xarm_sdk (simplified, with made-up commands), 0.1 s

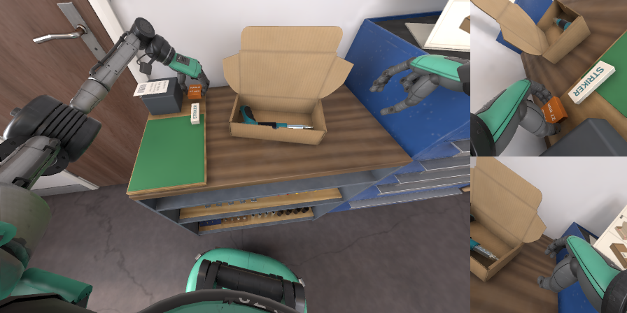R 577 -255 924, 27 21 -94, 93 20 31, 50, tips 15 15 124, 24 79 126, 7 80 125, -10 40 66, -22 39 59. L 686 287 827, 19 4 -98, -20 98 0, 45, tips 15 -8 125, 23 -68 125, 6 -67 126, -10 -43 56, -22 -41 51. Base. Head 12 42. Camera 186 18 1178, 54 15 -83, 20 -98 -5
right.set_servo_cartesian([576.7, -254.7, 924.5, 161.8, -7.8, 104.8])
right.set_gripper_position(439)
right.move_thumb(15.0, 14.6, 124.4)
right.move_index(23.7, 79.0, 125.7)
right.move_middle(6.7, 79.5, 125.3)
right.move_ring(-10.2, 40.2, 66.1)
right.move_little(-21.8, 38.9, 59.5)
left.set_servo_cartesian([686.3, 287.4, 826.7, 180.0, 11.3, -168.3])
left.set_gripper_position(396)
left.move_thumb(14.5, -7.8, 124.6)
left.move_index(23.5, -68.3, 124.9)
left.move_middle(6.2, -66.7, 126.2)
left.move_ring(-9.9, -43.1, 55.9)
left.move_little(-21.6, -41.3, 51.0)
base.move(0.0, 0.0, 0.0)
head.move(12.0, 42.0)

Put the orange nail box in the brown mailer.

right.set_servo_cartesian([576.2, -254.9, 924.9, 161.7, -7.8, 104.9])
right.set_gripper_position(440)
right.move_thumb(15.1, 14.8, 124.5)
right.move_index(23.7, 79.6, 125.7)
right.move_middle(6.8, 79.9, 125.2)
right.move_ring(-10.2, 40.3, 65.8)
right.move_little(-21.5, 38.9, 59.5)
left.set_servo_cartesian([676.5, 279.4, 859.9, 179.9, 11.3, -168.6])
left.set_gripper_position(263)
left.move_thumb(13.7, -24.9, 123.4)
left.move_index(23.1, -64.4, 124.2)
left.move_middle(5.6, -53.2, 121.0)
left.move_ring(-10.0, -43.4, 55.7)
left.move_little(-21.0, -40.5, 51.7)
base.move(0.0, 0.2, 0.0)
